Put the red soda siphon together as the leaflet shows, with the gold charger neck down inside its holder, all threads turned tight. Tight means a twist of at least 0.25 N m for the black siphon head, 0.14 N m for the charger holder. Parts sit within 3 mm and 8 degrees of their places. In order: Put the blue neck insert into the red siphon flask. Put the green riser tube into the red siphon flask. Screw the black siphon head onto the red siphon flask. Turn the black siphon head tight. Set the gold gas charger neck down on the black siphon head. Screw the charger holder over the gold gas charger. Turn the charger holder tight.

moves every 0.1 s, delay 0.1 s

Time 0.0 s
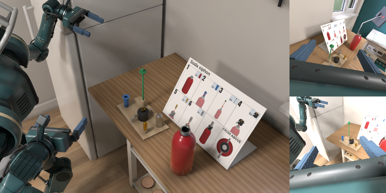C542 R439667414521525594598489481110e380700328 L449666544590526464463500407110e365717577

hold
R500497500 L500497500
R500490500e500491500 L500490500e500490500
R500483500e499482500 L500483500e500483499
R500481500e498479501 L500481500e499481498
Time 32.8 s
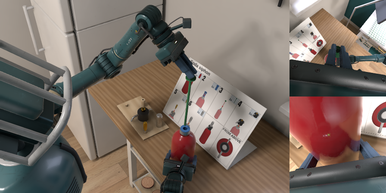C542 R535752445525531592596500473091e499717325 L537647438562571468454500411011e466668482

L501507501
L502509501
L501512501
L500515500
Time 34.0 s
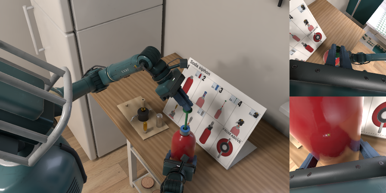C542 R535752445525531592596500473091e500717325 L537688438562571468454500411011e449693487

L499541500
L500532500
L500523500
L500517500
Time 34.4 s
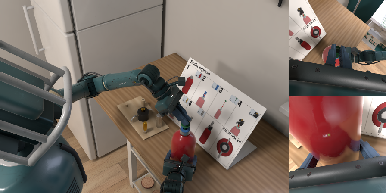C542 R535752445525531592596500473091e500717325 L537703438562571467454500411011e443698487

L500510499
L500507500
hold
hold
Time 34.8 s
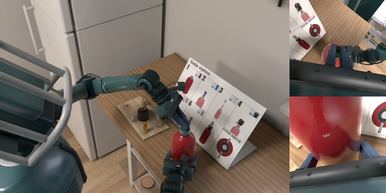C542 R535752445525531592596501473091e500717325 L537706438562571467454500411011e442700487

hold
L500501500500499500517
hold
hold
hold
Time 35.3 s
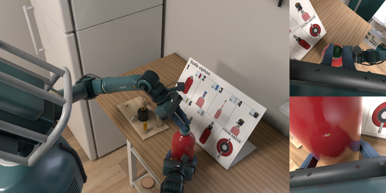C542 R535752445525531592596500473091e500717325 L537706438563571468455500411027e442700487

L499499500
L498496501
L496491502500500500540
L493484506500500501540
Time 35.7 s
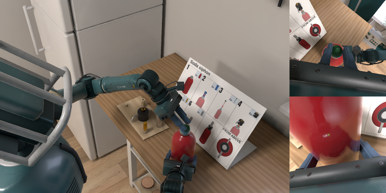C542 R535752445525531592596500473091e500717325 L536705438563571468455500411033e442699487

L489481511500499503540
L483485523498495507540
L479493535497492511500
L476507545497488515500
